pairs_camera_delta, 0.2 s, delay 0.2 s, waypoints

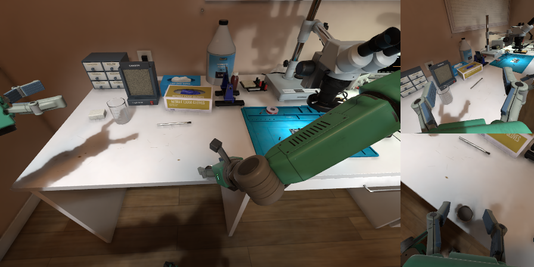R 37 103 531, -36 6 93, 87 -34 36, 67. L -335 -95 377, 61 -50 62, 79 38 -47, 116. Base. Camera 489, 0 -72 -70

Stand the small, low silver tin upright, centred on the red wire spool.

R: position x=+0 y=+14 z=+20 rotation rx=+0.0 ry=+0.1 rz=+0.0 | L: position x=+0 y=+0 z=+1 rotation rx=+0.0 ry=+0.0 rz=+0.0 | base forward=+0 left=+1 turn_left=+0.0
